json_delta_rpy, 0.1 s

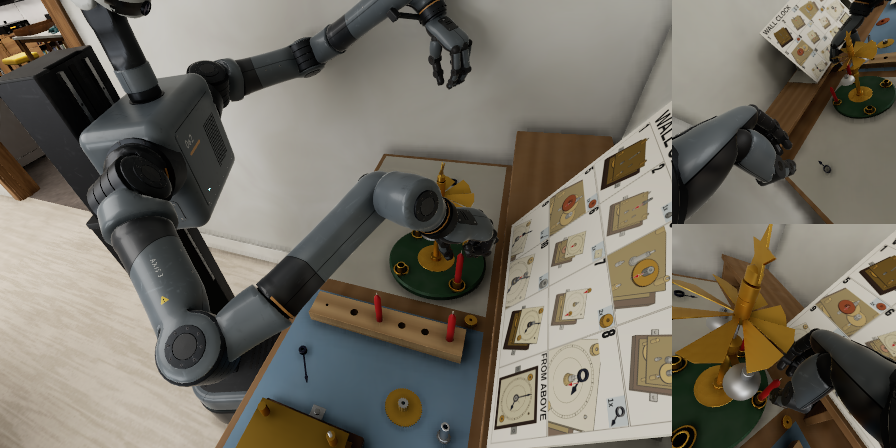R 631 -230 127, 3 14 -99, 98 21 6, 29, tips 17 24 124, 26 69 125, 6 70 125, -13 40 66. L 682 181 284, 0 -1 -100, -65 76 -1, 15, tips 17 -31 123, 25 -63 124, 6 -63 124, -13 -41 67. Base. Camera 475 -691 629, -11 74 -66, 99 2 -14

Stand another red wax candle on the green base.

{"right": {"position": {"x": -1.3, "y": -4.3, "z": 8.4}, "rotation": {"roll": -1.4, "pitch": -0.3, "yaw": 0.9}}, "left": {"grip": 0.15}}
